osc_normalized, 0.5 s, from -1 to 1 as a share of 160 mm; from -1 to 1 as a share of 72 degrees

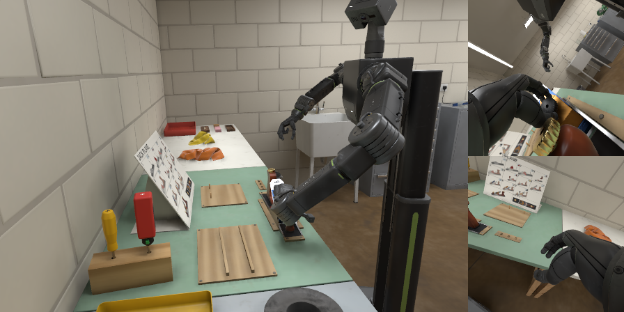R 347 -282 1027, -3 38 -93, 100 8 0, 32, tips 12 17 104, 20 62 105, 5 62 106, -8 34 56, -18 34 49. L 370 246 920, 19 -69 -70, 13 73 -68, 27, tips 13 -19 104, 20 -57 105, 5 -59 105, -8 -35 48, -18 -34 43. Base. Camera 381 1232 1357, 15 -95 -27, -99 -14 -3

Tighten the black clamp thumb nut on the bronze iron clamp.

[0.000, 0.000, 0.000, 0.000, 0.000, 0.000, 0.19, 0.000, 0.000, 0.000, 0.000, 0.000, 0.000, 0.000, 0.000, 0.000, 0.000, 0.000, 0.000, 0.000, 0.000, 0.000, 0.003, 0.004, -0.002, 0.122, -0.470, -0.484, 0.71, 0.000, 0.000, 0.000, 0.000, 0.000, 0.000, 0.000, 0.000, 0.000, 0.000, 0.000, 0.000, 0.000, 0.000, 0.000, 0.000, 0.000, 0.000]
